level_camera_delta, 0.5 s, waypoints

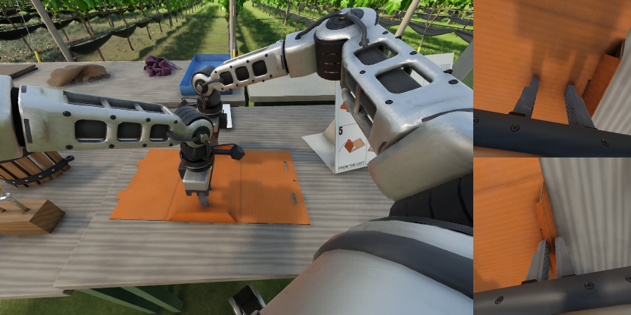R -74 371 448, 0 100 1, 3 -1 100, 11. L -80 385 266, 0 100 0, -3 0 -100, 38. Base. Head -33 44. Camera 400, 0 69 73, 100 0 0

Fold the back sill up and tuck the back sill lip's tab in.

R500504498499500500511 L500496500499500501503 B499500500 E500500
